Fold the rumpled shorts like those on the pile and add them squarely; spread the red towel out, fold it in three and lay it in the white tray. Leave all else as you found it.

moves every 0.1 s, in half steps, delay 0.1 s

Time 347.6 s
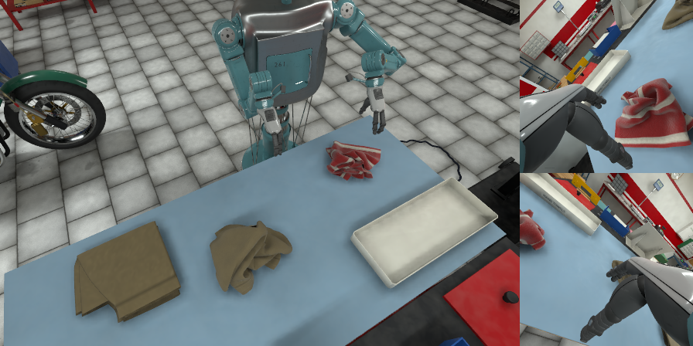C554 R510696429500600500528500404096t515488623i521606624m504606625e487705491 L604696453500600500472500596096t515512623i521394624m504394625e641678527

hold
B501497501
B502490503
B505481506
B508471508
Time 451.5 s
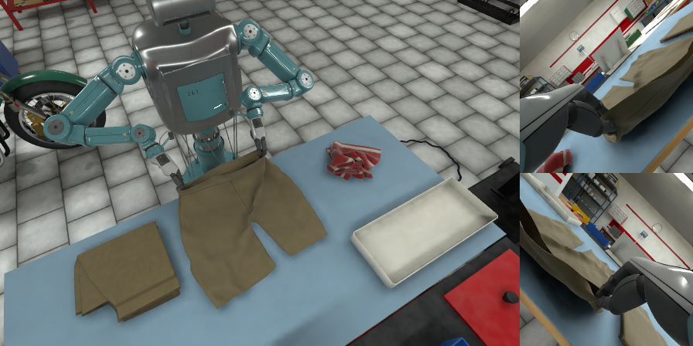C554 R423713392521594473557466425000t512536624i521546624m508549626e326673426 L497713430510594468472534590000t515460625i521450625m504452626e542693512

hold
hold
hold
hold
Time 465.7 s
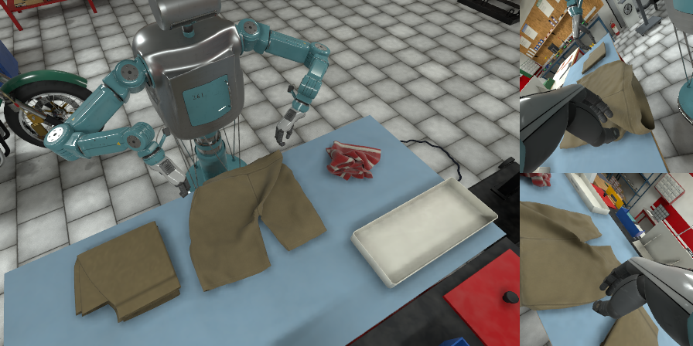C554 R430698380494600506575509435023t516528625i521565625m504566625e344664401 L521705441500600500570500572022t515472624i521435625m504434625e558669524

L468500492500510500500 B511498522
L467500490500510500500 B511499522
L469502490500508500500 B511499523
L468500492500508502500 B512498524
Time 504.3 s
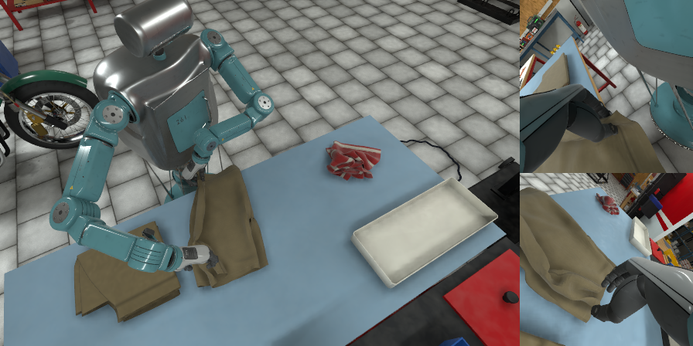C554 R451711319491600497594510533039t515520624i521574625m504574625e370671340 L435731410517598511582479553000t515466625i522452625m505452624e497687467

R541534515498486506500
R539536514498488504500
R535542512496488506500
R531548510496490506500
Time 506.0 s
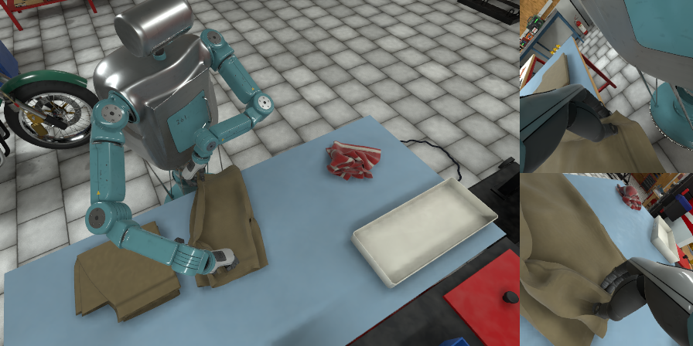C554 R463731322485598491587518546029t515525624i521570625m504569625e387680344 L435731410517598511582479553000t515466625i522452625m505452624e497687467

Rt500504500i500495500m500495500
Rt500504500i500495500m500495500
Rt500504500i500495500m500495500
Rt500504500i500495500m500495500
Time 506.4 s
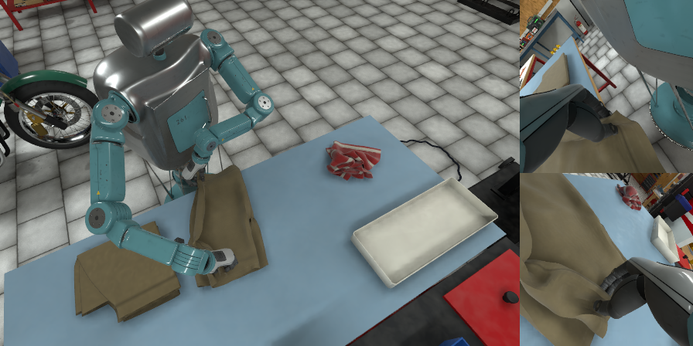C554 R463731322485598491587518546019t515530624i521564625m504563625e387680344 L435731410517598511582479553000t515466625i522452625m505452624e497687467

Rt500504500i500495500m500495500
Rt500504500i500495500m500495500
Rt500504500i500495500m500495500
Rt500504500i500495500m500495500
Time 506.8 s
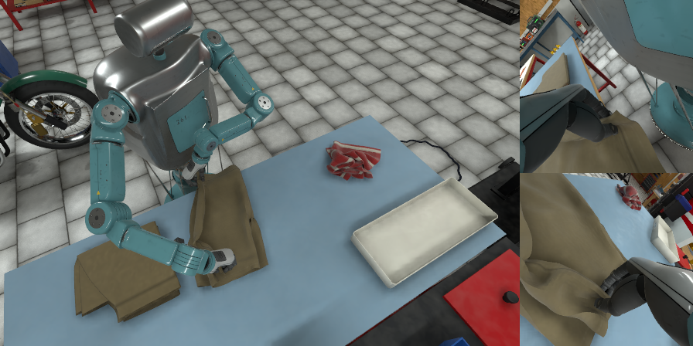C554 R463731322485598491587518546009t516534624i521558626m504557626e387680344 L435731410517598511582479553000t515466625i522452625m505452624e497687467

Rt500504500i500494500m500494500
Rt500505500i500494500m500494500
Rt499505500i500494500m500494500
Rt500506499i500493498m500494499
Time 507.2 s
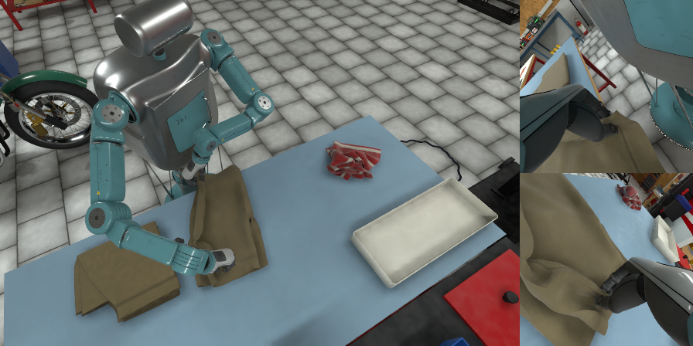C554 R463731322485598491587518546000t515537625i521553627m504551626e387680344 L435731410517598511582479553000t515466625i522452625m505452624e497687467

Rt500506499i500495498m500498499
Rt501516495i499489496m501494497
Rt502527490i498483493m501491495
Rt504534484i497479489m501488493
Ri497479490
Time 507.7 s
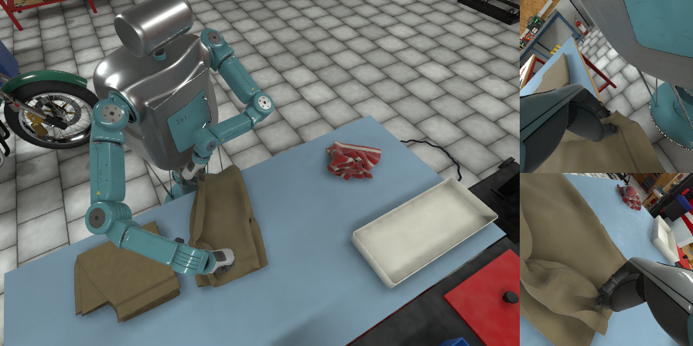C554 R463731322485598491587518546000t514536626i520550625m504549626e387680344 L435731410517598511582479553000t515466625i522452625m505452624e497687467

R498502500
hold
hold
R498500498
hold
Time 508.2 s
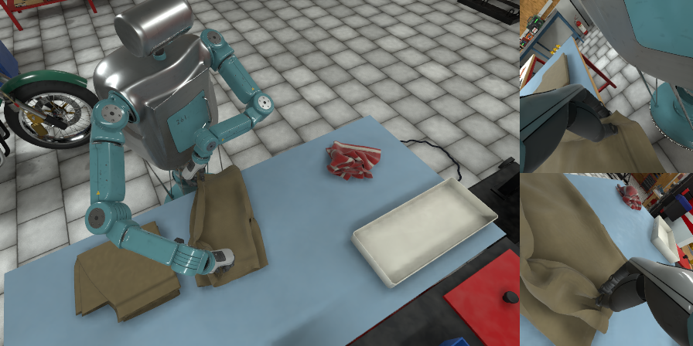C554 R463731322485598491587518546000t515538625i522549625m505548625e387680344 L435731410517598511582479553000t515466625i522452625m505452624e497687467

R498502500502500500500
R500502500
R500502500
hold
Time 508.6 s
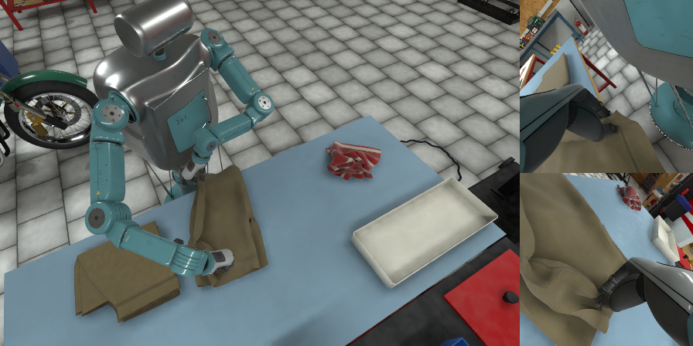C554 R463732322485598492587517546000t515538625i522549625m505548625e387681344 L435731410517598511582479553000t515466625i522452625m505452624e497687467

R498502498
hold
hold
R498502500
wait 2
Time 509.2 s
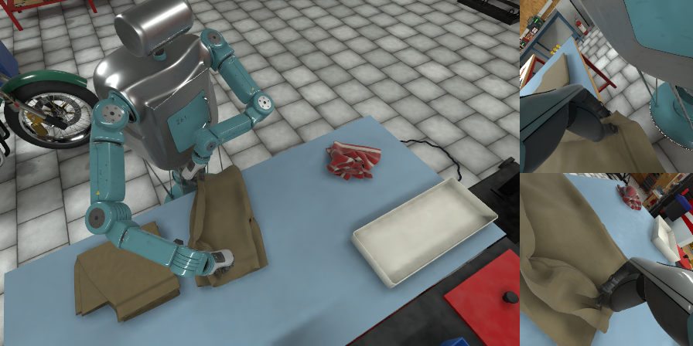C554 R462732322485598492587517546000t515538625i522549625m505548625e387681344 L435731410517598511582479553000t515466625i522452625m505452624e497687467

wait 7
R500490498500502498500 L504496502
R500478498502502496500 L508490502498500502500
R502464496502502496500 L510484503498500504500
R504456496502502494500 L512480505498500506500
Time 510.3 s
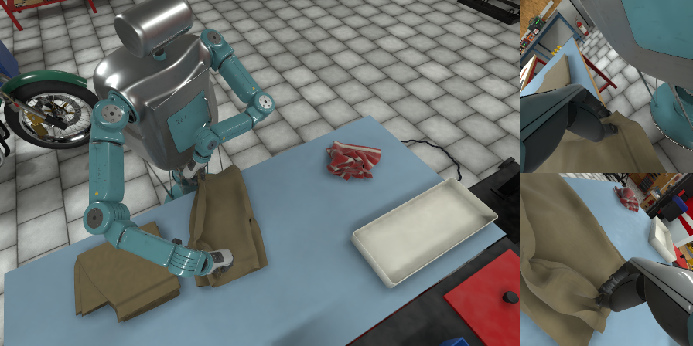C554 R462729322486599493588516545000t515538625i522549625m505548625e386680343 L436730411516598510582481553000t515466625i522452625m505452624e498687467

R506450498504502492500 L514478507496502506500
R506448498504502492500 L516478507496502506500
R508448499504504492500 L518476507496500506500
R510448499504504492500 L516476507496500508500
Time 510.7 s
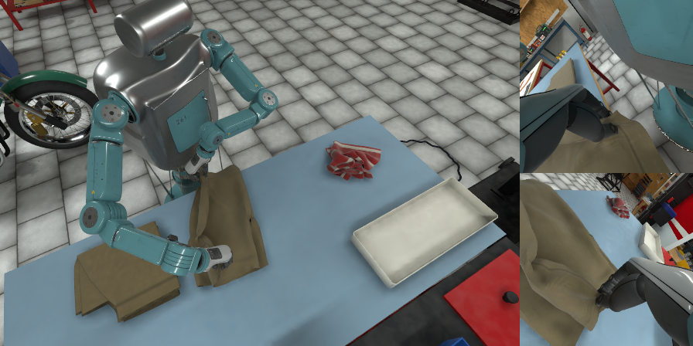C554 R464718321491600496589510544000t515538625i522549625m505548625e386677342 L439725412512599508584486553000t515466625i522452625m505452624e501686470

R512450501 L516478507496500506500
R514452503502502496500e508480493 L516478507498500504500
R520454505 L518478507498500504500
R522454505500502498500 L518478507498500504500
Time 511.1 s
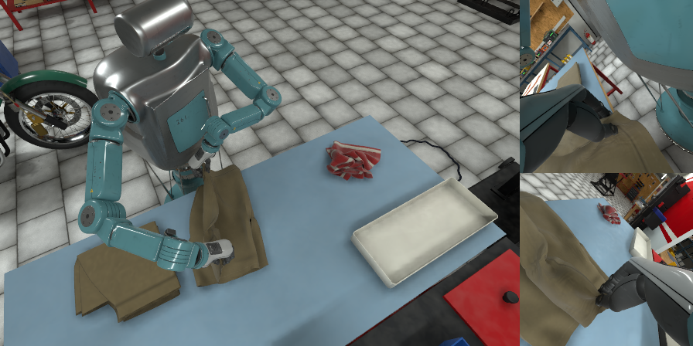C554 R467708321495600498591505542000t515538625i522549625m505548625e387674341 L442720413508600505584490553000t515466625i522452625m505452624e505685474

R526456508500502496500 L517480509498500504500
R529456510 L517478509498500504500
R533458512502502498500 L518478507498500504500
R537458516502502498500 L518478507498500504500
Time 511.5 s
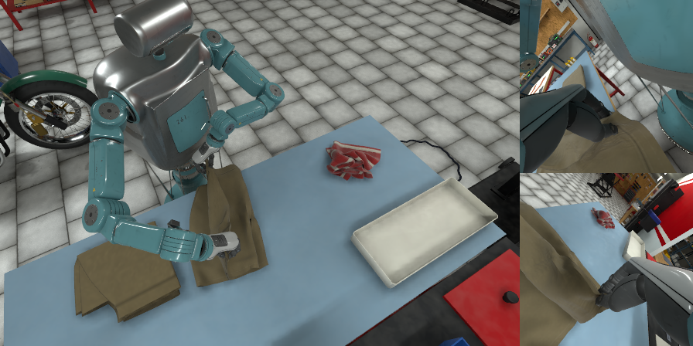C554 R473697324497600499591503541000t515538625i522549625m505548625e393670340 L446715415505600503584495554000t515466625i522452625m505452624e508683478

R539460516502502496500 L519480509498500504500
R541462517 L519480509498500504500
R541466517500500496500 L518482507498500504500
R537470516 L516484507
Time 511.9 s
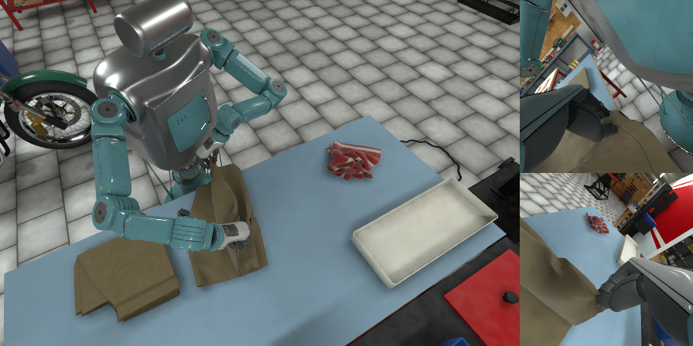C554 R481690327499600500591501540000t515538625i522549625m505548625e399668340 L449711416502600501584498554000t515466625i522452625m505452624e511682481

R529476516500502498500 L512488507500500502500
R523482511 L508492504500500502500
R514490505 L504496502
L502498500
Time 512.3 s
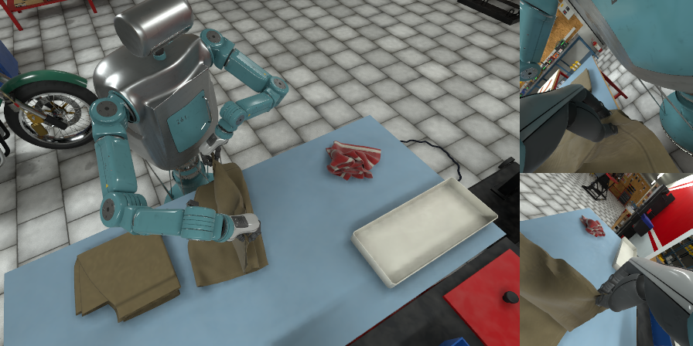C554 R487686330500600500592500540000t515538625i522549625m505548625e405665341 L451709418501600500584499554000t515466625i522452625m505452624e512681484

hold
hold
hold
hold
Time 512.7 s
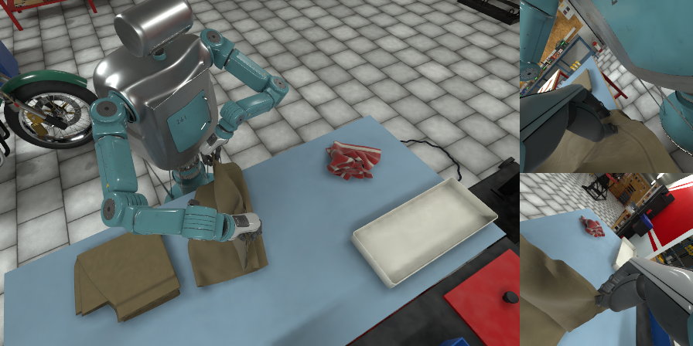C554 R487685330500600500592500540000t515538625i522549625m505548625e406665341 L452709418501600501584499554000t515466625i522452625m505452624e512681484

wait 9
R504490502 L504496502
R508478502502500500500 L506492502
R514470505 L510486503498500502500
R520466507 L512486505
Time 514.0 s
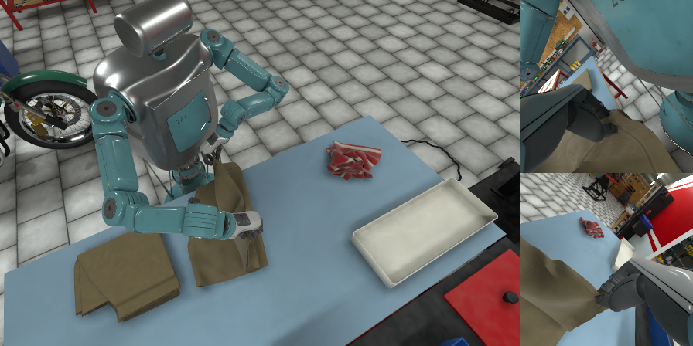C554 R489682330500600501592500540000t515538625i522549625m505548625e408663342 L453708418500600500584500554000t515466625i522452625m505452624e513681485

R527470512 L514486507
R531474514 L516486507
R533482516 L518488505
R531490516500500498500 L518492505
